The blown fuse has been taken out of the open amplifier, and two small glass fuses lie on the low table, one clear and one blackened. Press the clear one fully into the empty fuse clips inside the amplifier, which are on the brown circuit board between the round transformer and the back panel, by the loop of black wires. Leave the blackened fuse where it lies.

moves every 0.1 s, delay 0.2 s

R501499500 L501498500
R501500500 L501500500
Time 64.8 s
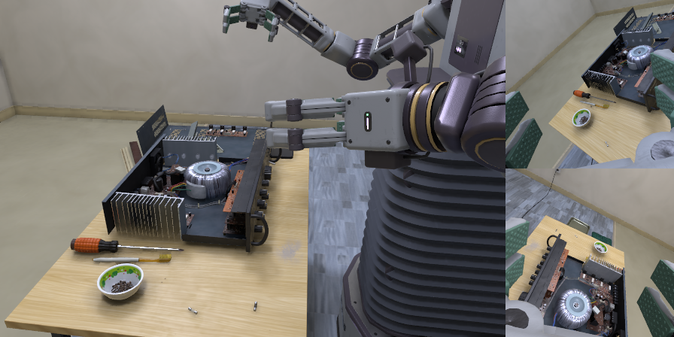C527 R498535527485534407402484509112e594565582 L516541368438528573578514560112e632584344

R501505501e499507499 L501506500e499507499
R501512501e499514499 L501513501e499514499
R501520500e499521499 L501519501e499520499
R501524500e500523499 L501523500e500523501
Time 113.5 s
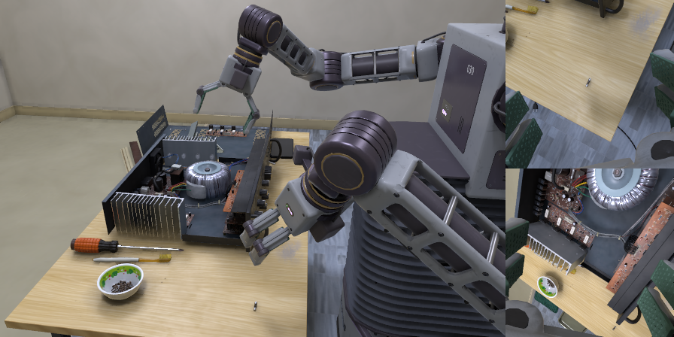C527 R482580474460591490592540496112e558568555 L512594380472584547585500553112e608601326

hold
hold
hold
hold
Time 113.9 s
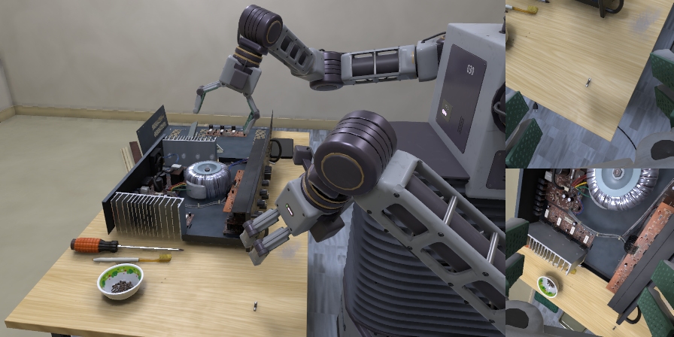C527 R482580474460591490592540496112e558568555 L512594380472584547585500553112e608601326

done
